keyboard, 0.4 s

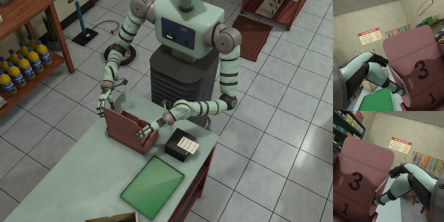R -257 1193 868, 19 70 -69, -44 -56 -70, 75, tips 14 -4 105, 18 84 105, 3 83 105. L -86 1194 759, -70 70 -13, 43 56 70, 76, tips 14 6 105, 18 -83 106, 3 -83 106. Base. Camera 2180, 1 80 59, 100 -2 0

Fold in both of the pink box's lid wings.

R> d8 f4 s8 i1 q4 l10 x53 thumb -1 39 -3 index 0 -26 0 middle 0 -14 -1 L> a12 f3 w4 i10 e4 j4 x34 thumb -1 -28 2 index -1 17 2 middle 0 9 0
